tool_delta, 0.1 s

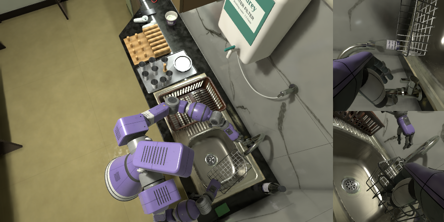R 277 1392 20, 31 94 13, 50 -28 82, 0, tips 20 48 122, 26 54 127, 5 40 120, -10 44 56. L 447 1305 313, 75 66 10, -29 19 94, 34, tips 15 -22 124, 24 -71 126, 6 -71 125, -10 -40 66. Base. Camera 2293, -2 94 35, 100 2 0

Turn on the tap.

R500500500499500500500t499526486i492476488m500499499r500499500 L509463526501504510501t500500500i500500500r500500500 B500500500
